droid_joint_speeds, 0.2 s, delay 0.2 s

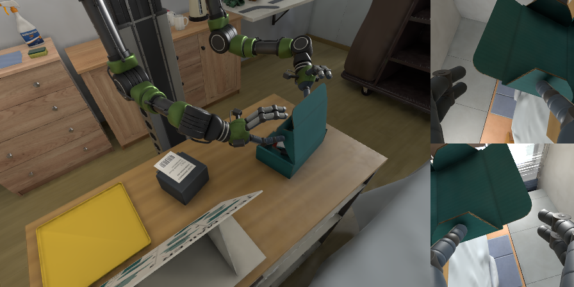R joints 1 4 94 47 -62 -50, 655 -66 1009, 73 67 13, -1 -19 98, 92, tips 0 -56 146, 12 54 147, -12 54 147. L joints 13 7 91 53 -71 -59, 657 151 1009, 71 -69 13, 0 -19 -98, 90, tips 0 53 146, 12 -54 146, -12 -54 147. Torso joints 669. Base. Camera 867 -492 1430, -52 46 -72, 71 70 -8

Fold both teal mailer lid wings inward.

[0.00, 0.01, -0.01, 0.00, 0.00, 0.00, 0.27, 0.000, 0.000, 0.000, 0.000, 0.000, 0.000, 0.000, 0.000, 0.000, 0.00, 0.01, -0.01, 0.00, 0.00, 0.00, 0.27, 0.000, 0.000, 0.000, 0.000, 0.000, 0.000, 0.000, 0.000, 0.000, 0.000, 0.000, 0.000, 0.00]
